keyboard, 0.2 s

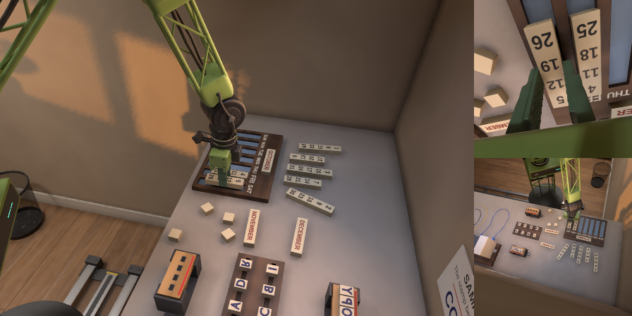R -33 670 698, 0 100 0, 23 0 97, 26. Base. Camera 702, 0 64 77, 100 0 0

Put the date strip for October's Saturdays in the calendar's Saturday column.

> d1 f3 w1 x11
